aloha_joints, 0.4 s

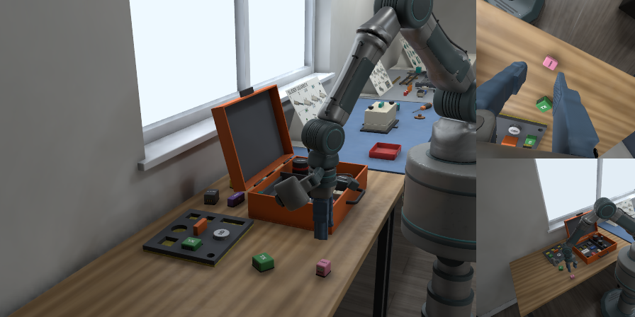R joints -71 43 101 2 36 55, 206 534 123, -1 1 -100, -27 96 1, 49. Torso joints 251. Base. Camera -278 1491 685, 58 -75 -32, -80 -60 -3
[-1.245, 0.742, 1.760, 0.027, 0.634, 0.954, 0.55, 0.251, 0.000, 0.000, 0.000]

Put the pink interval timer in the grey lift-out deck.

[-1.259, 0.820, 1.744, 0.001, 0.564, 1.225, 0.55, 0.251, 0.000, 0.000, 0.000]
